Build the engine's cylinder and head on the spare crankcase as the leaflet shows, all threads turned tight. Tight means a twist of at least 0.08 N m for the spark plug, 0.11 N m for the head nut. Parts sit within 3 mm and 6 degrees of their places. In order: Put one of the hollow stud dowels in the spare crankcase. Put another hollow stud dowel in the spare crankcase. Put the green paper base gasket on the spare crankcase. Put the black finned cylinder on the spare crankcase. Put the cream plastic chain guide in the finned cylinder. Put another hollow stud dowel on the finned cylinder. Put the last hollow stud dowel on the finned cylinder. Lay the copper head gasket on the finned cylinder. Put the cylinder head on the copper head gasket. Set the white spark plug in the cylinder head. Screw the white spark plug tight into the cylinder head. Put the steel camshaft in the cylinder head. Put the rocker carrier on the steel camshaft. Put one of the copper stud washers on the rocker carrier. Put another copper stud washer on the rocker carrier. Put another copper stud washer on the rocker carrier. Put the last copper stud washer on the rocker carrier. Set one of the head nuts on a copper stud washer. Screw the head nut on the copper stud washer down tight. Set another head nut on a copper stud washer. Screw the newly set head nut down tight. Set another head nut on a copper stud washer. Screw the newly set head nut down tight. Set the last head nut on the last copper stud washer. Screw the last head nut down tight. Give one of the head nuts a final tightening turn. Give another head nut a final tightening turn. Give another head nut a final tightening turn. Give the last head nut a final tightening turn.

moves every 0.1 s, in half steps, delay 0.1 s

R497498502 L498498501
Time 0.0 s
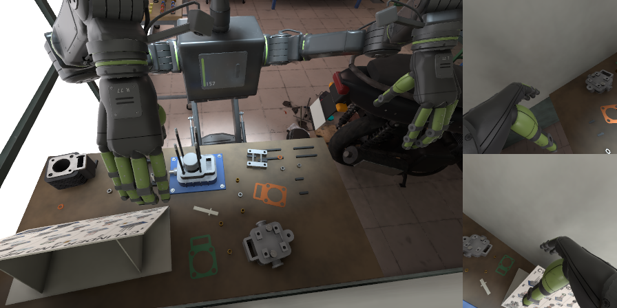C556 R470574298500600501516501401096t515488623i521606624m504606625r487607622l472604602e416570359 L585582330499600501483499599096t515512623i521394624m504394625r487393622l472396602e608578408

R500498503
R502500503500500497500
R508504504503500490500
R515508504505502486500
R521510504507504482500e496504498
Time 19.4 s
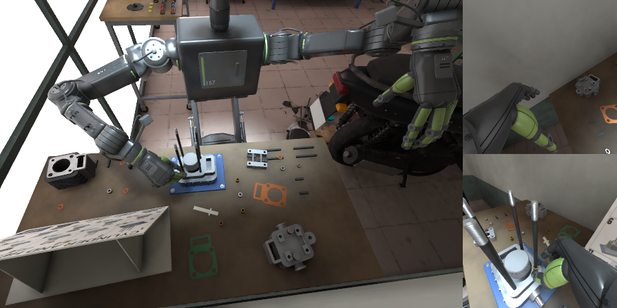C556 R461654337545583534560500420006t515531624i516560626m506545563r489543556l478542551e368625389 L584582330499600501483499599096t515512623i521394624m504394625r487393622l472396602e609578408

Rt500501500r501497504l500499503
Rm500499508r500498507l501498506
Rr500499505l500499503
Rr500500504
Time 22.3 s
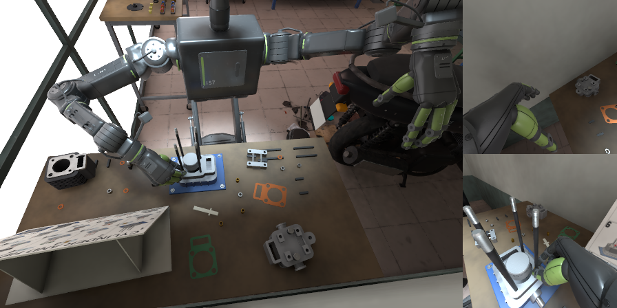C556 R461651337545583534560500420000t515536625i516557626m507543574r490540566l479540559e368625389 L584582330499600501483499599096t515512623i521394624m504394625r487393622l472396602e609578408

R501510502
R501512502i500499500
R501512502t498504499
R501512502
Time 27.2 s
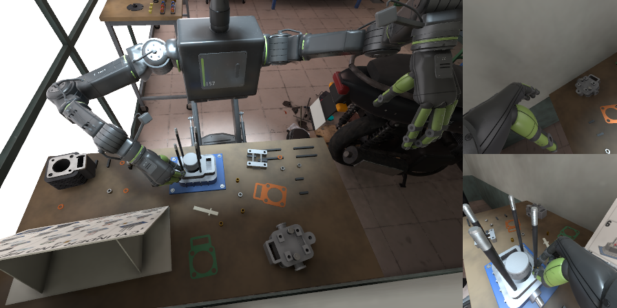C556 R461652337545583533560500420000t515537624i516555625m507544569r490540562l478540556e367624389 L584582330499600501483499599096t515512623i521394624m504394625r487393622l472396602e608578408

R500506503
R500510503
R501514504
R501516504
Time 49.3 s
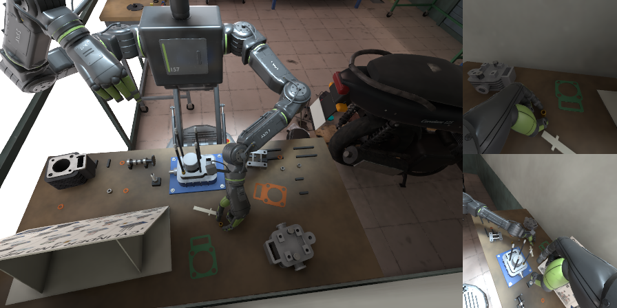C556 R441588354520597515565498424011t515528624i516564626m506543574r490540566l479539559e363595380 L495671302454582466440500580010t515471624i515435625m507456572r490460564l479461558e554623395

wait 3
L500498500
L499498498
hold
hold
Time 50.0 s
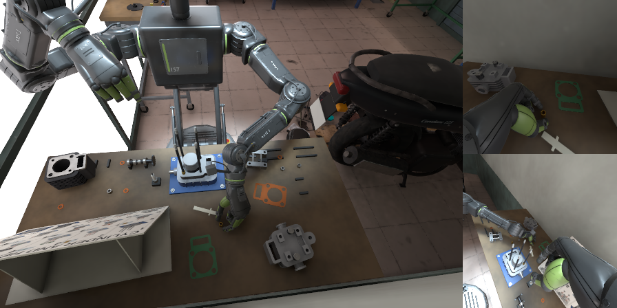C556 R441588354520597515565498424011t515528624i516564626m506543574r490540566l479539559e363595380 L495671302454582466440500580011t515471624i515435625m507456574r490460566l479461560e554623394

hold
Lt500495500i500505500
hold
Li500505500
Lt501496500i501506500
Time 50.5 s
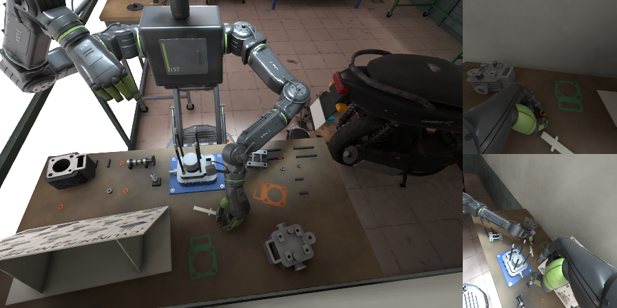C556 R441588354520597515565498424011t515528624i516564626m506543574r490540566l479539559e363595380 L495671301454582466440500580005t515467624i515439626m507456574r490460566l479461560e554623394

Lt500496500
Lt500496500i501506500
Lt500497499i500504498
Lt501493497i501508496m500500498r500499498l500500498
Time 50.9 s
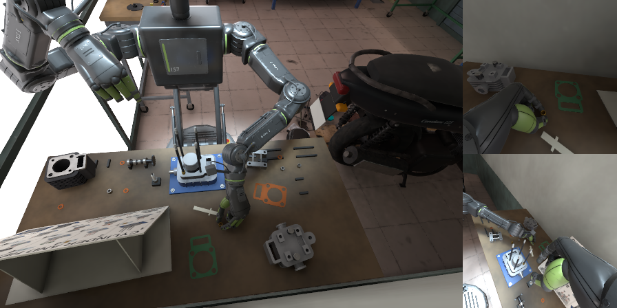C556 R441588354520597515565498424011t515528624i516564626m506543574r490540566l479539559e363595380 L495671301454582466440500580002t515466625i516442627m507456574r490460566l479461560e554623394

Lt501489496i502511495m500500497r500500497l501500497
Lm500500497
Lm500500497r500500497l501499497
Lm500500497r500500497
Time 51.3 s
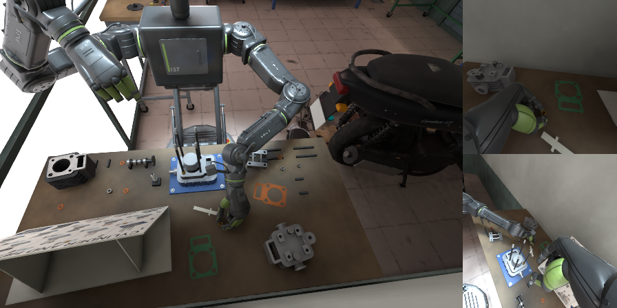C556 R441588354520597515565498424011t515528624i516564626m506543574r490540566l479539559e363595380 L495671301454582466440500580001t515465624i516443625m507456571r490460563l479461557e554623394

Lm500500497l500500498
Lm500500497r500500497l500500498
hold
Lt502489497m500500497r500499497l500499498
hold
Lm500500497l500499498
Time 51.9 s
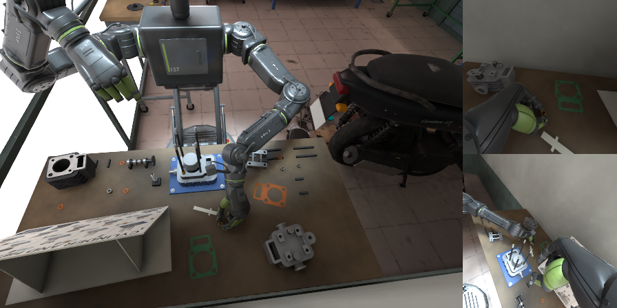C556 R441588354520597515565498424011t515528624i516564626m506543574r490540566l479539559e363595380 L495671301454582466440500580001t515465624i516443625m507456567r491460559l479460553e554623394

Lm500500497r499499498
L500486503
R501496502 L500466503e499480496
R504496502500498500500 L500440503m500499499r500498499l500499499e502468496
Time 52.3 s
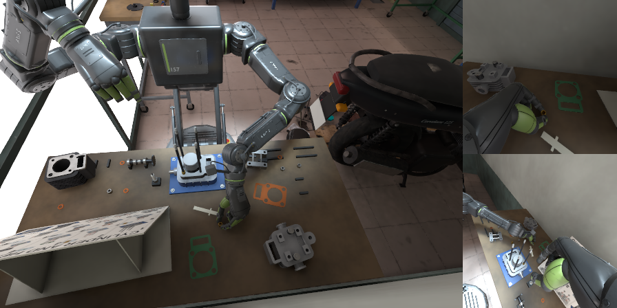C556 R441588354520597515565498424011t515528624i516564626m506543574r490540566l479539559e363595380 L495670302454582466440500580000t515465624i516443625m507456563r490459556l478459551e554622394

L500418503e506454498
L501402502
L501392502
L499388506
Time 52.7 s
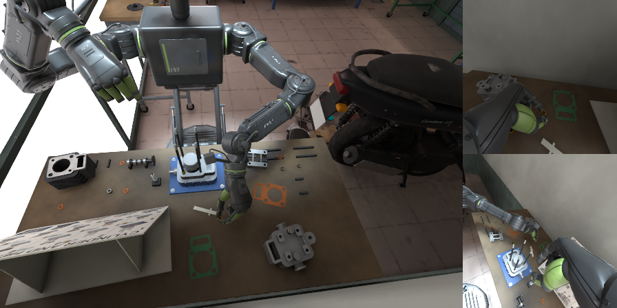C556 R441588354520597515566498425011t515528624i516564626m506543574r490540566l479539559e363595380 L495654301454582466440500580001t515465624i516443625m507455562r490457556l478458550e555614394

L497388512e497444500
L490396527501502502500
L484402545
L478420564
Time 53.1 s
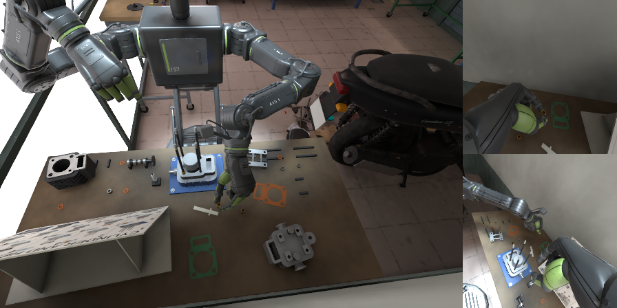C556 R441587354520597515566498425011t515528624i516564626m506543574r490540566l479539559e363594380 L494630304454582466441499580001t515465624i516443625m507455562r490457556l478458550e555602395

R500498503 L473436580
L468450591e513466518
L466462598e509466516
L463468600e508472514
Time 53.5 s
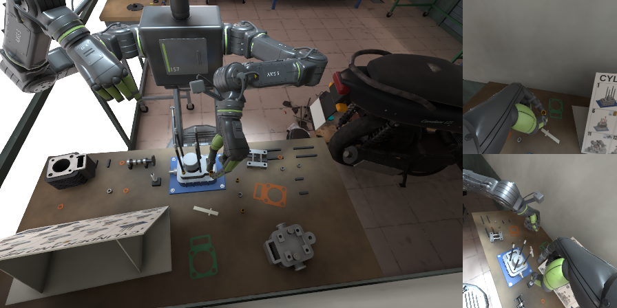C556 R441588354520597515566498425011t515528624i516564626m506543574r490540566l479539559e363594380 L489616320454582466441500581001t515465624i516443625m507455562r490457556l478458550e558595398

L464470599e503474510
L466472598e498474507
L466476595e494470505
L469488583
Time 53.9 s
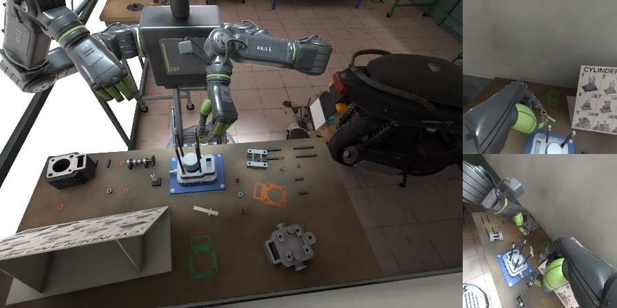C556 R441588354520597515566498425011t515528624i516564626m506543574r490540566l479539559e363594380 L482609341454582466441500581001t515465624i516443625m507455562r490457556l478458550e559589401

L478504564
L486514541t501489496i501509497
L492520519
L496518505
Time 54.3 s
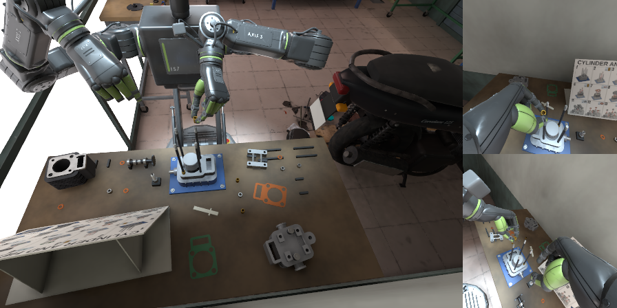C556 R441588354520597515566498425011t515528624i516564626m506543574r490540566l479539559e363594380 L477609355454582466441500580001t515465624i516443625m507455562r490457556l478458550e558585401

hold
hold
hold
hold
hold
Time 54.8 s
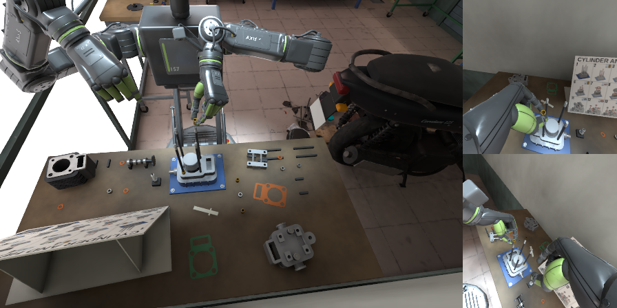C556 R441588354520597515566498425011t515528624i516564626m506543574r490540566l479539559e363594380 L476611356454582467441499581001t515464624i516443625m507455562r490457556l478458550e558587400

hold
hold
R501498502
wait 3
L498502501
L497506500
L497510500
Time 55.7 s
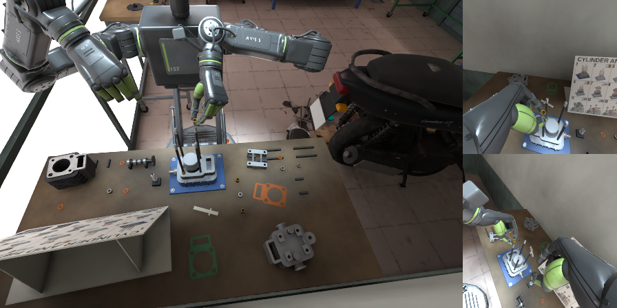C556 R441588354520597515566498425011t515528624i516564626m506543574r490540566l479539559e363594380 L476612356454582467441499581001t515464624i516443625m507455562r490457556l478458550e558587400

L500510500
L501508502
L501508502
L500508503
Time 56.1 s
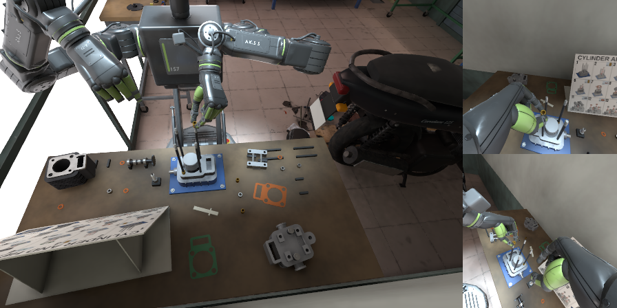C556 R441588354520597515566498425011t515528624i516564626m506543574r490540566l479539559e363594380 L476614355453582467441499581001t515464624i516443625m507455562r490457556l478458550e557588399

L500508503
L501508502
L501506502
L501502502
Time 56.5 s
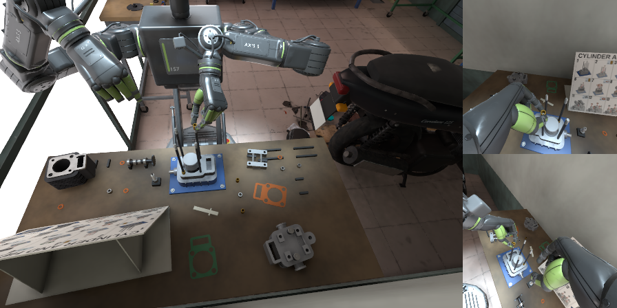C556 R441588354520597515566498425011t515528624i516564626m506543574r490540566l479539559e363594380 L476617355454582467441499581001t515464624i516443625m507455562r490457556l478458550e558589399

hold
hold
L500508503
L500522503
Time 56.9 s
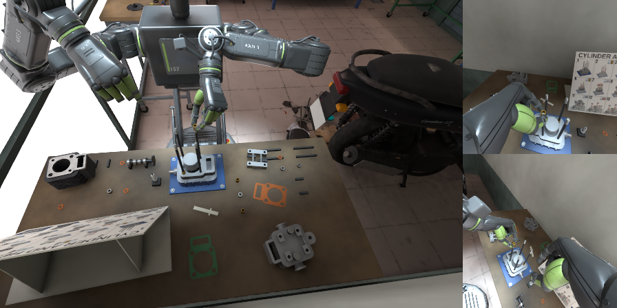C556 R441588354520597515566498425011t515528624i516564626m506543574r490540566l479539559e363594380 L476617355454582467441499581001t515464624i516443625m507455562r490457556l478458550e558590399

L501540502
L501554502e506522498
L501566502
L501574502
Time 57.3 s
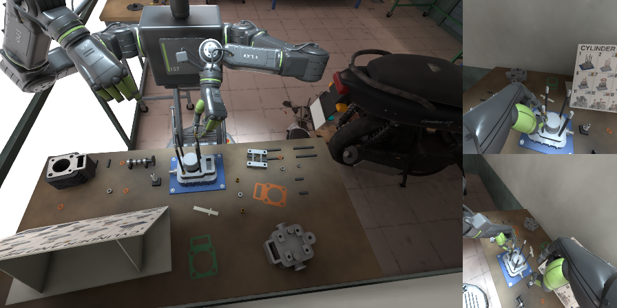C556 R441588354520597515566498425011t515528624i516564626m506543574r490540566l479539559e363594380 L476627355453582467441499581001t515464624i516443625m507455562r490457556l478458550e558593398

L500578500
L501576502
L501572502e500538497
L501564502
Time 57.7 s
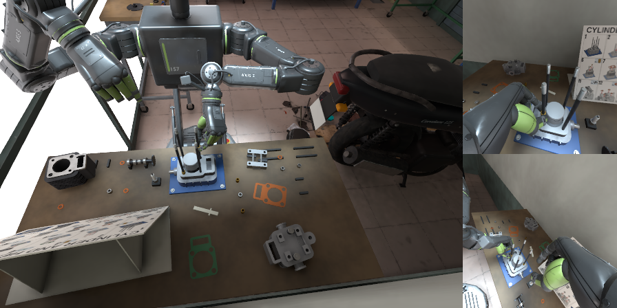C556 R441588354520597515566498425011t515528624i516564626m506543574r490540566l479539559e363594380 L476644355453582467441499581001t515465624i516443625m507455562r490457556l478458550e559604397

L501550502
L500538500
L501524502
R501498502 L501512502
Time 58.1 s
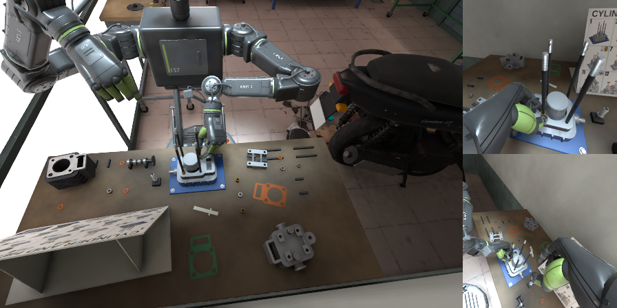C556 R441587354520597515566498425011t515528624i516564626m506543574r490540566l479539559e363595380 L476655355453582467441499581001t515465624i516443625m507455562r490457556l478458550e559610397

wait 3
Lt501495499i501505499
Lt499500500i500501500
Lt500502500i500498500
Lt500503500i499497500
hold
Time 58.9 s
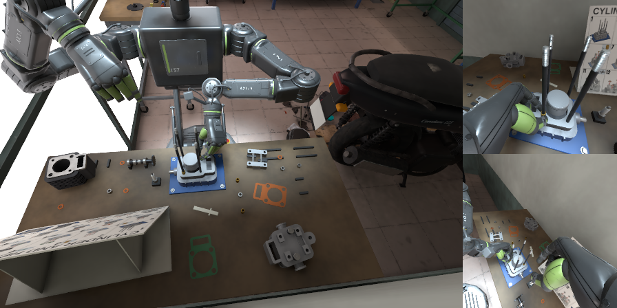C556 R441587354520597515566498425011t515528624i516564626m506543574r490540566l479539559e364595380 L476656355453582467441499581003t515467624i516442626m507455562r490457556l478458550e559611397

Li500498500
Lt500499500i500498500m500500502r500501502l500501501
Lt500500501i500498500m500501507r500504503l501502505
Lm500501505r500501505l500502504
Lt500501500m499501507r500501504l501502506
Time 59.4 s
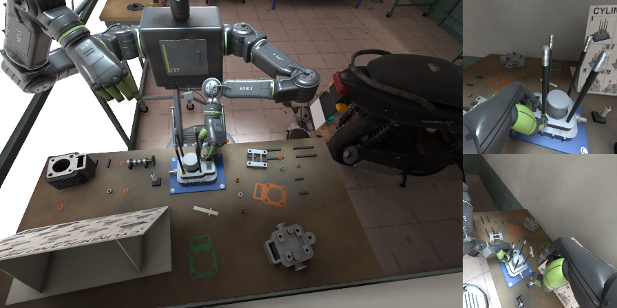C556 R441587354520597515566498425011t515528624i516564626m506543574r490540566l479539559e364595380 L476656355453582467441499581006t515468624i516438626m507455565r490458557l478459552e559611397

Lm499500505r500500506
L498494501m499500505l501501504
L498490501m500500502r500500504
L498488501m500500502
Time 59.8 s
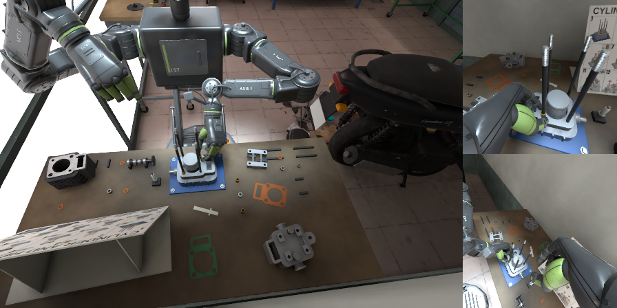C556 R441587354520597515566498425011t515528624i516564626m506543574r490540566l479539559e364595380 L476655355453582467441499581007t515469624i516438626m506456572r490460564l479461558e558611396

L498488501
L498490501
L500494500
hold
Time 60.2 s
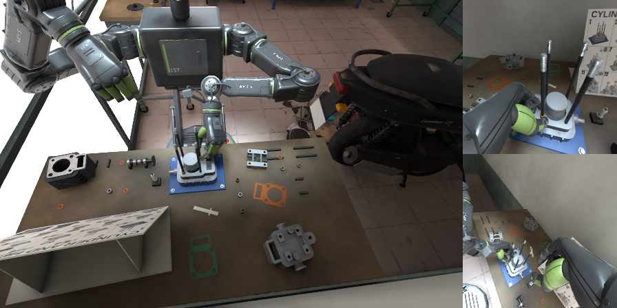C556 R441587354520597515566498425011t515528624i516564626m506543574r490540566l479539559e364595380 L475653355453582467441499581007t515469624i516438626m506456574r490460566l479461559e558610396

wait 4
L501500504t500496500i500505500
L502502506
Lt500496500i500505500
Li500502500
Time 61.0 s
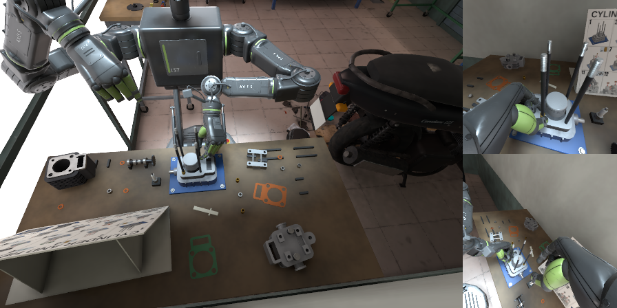C556 R441587354520597515566498425011t515528624i516564626m506543574r490540566l479539559e364595380 L475654355453582467441499581003t515466624i516441626m506456574r490460566l479461559e558610396

Lt501489496i502513495m500500499r500500499l500499499
Lt502483493i504519492m500500497r500500497l500500497
Lt501491497i502511496l501500497
Lt501494498i501507498m500500497r500500497l501500497
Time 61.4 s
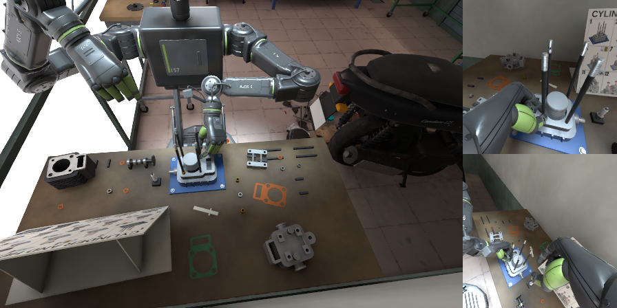C556 R441587354520597515566498425011t515528624i516564626m506543574r490540566l479539559e364595380 L476654356453582467441499581000t515462623i518445625m506456572r490460564l479461557e558611396

Lt501493498i500508497m500500497r500500497l501499498
Lt501491498i501510497m500500497l500500498
L498502501t501490497i501511496m500500497r500500497l500500498
L498506501t501488496i501512495m500500497l500499498
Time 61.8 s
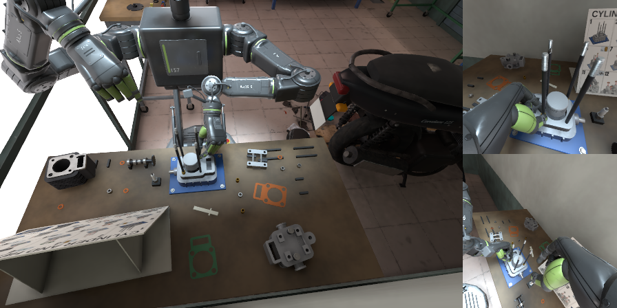C556 R441587354520597515566498425011t515528624i516564626m506543574r490540566l479539559e364595380 L476654356453582467441499581000t515463624i517445625m506456568r490460561l479461555e558611396

L500512503t502486496i502514495m500500497r500499497l500499498
L500514503t502486495m500500497
L498516501t502484494i503515494m500500497l500499499
L498518501t501485494m500499498r499499498l500499499
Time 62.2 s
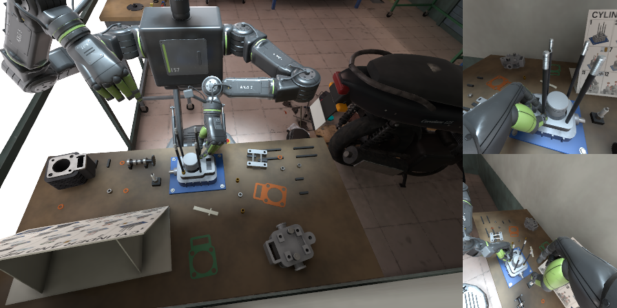C556 R441587354520597515566498425011t515528624i516564626m506543574r490540566l479539559e364595380 L476654356453581466441500581000t516462624i516446625m506456565r491459558l479460552e559611397

L498520501m500499498
L498522501t500486495l500499499
L497522500t500485495r500499499
L496524501t500483494i501517493
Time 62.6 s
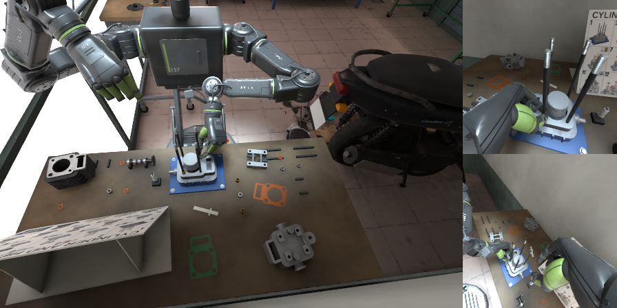C556 R441587354520597515566498425011t515528624i516564626m506543574r490540566l479539559e364595380 L476655356453581465441500581000t517463623i518446625m506455563r490458556l478458551e559612397

L496526501
L498530501
L498532501
L497532502
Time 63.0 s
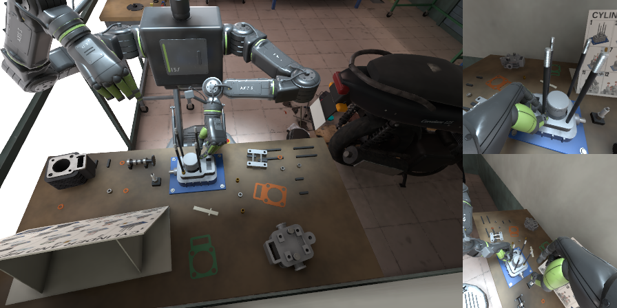C556 R441587354520597515566498425011t515528624i516564626m506543574r490540566l479539559e364595380 L476655356453581465441500581000t518463624i516446625m506455562r490457556l478458551e559612397

L497532502
L497534502t499484494i503515493
L497536502
L497538502
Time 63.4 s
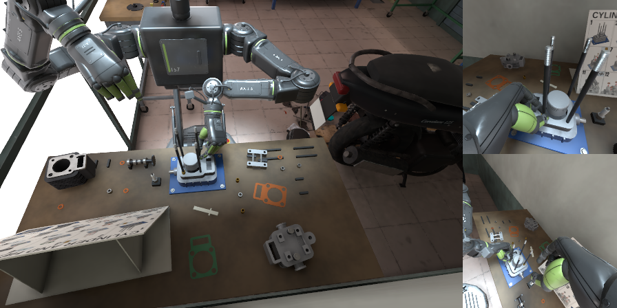C556 R441587355520597515566498425011t515528624i516564626m506543574r490540566l479539559e364595380 L476656356453581464441501581000t520463624i517446625m506455563r490457556l478458551e559613397

L496538501
L496538501t496487496i501513496m500500502r500500501l500501501
L497536500t494485495i501515494m500501503r500500502l501501502
L496538501t494483494i501516494m500501503r500501503
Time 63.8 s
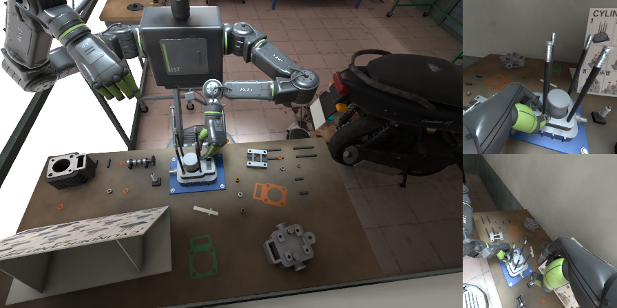C556 R441587355520597515566498425011t515528624i516564626m506543574r490540566l479539559e364595380 L476657355453580464441501580000t523465624i518445625m506455563r490458556l478459551e559614397

Lt495481493i502516493
Lt496479493i503516494l500500501
Lt496478492i503517493
Lt495476491i502518492r500499499
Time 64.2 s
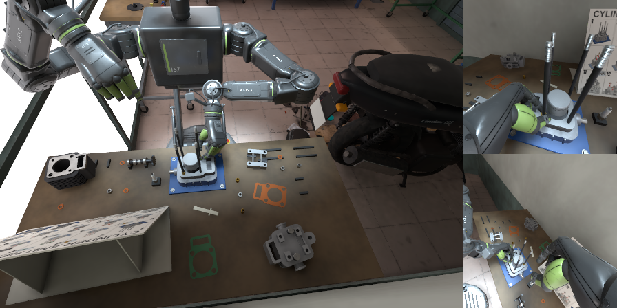C556 R441587354520597515566498425011t515528624i516564626m506543574r490540566l479539559e364595380 L476657355453580464440501580000t523467625i518447624m506456566r490458559l479459553e559614397

hold
Lt496475490i501520490m500500499l500500499
L496532505t497481493i501516493
L498518504t499494498i500505498e498496497
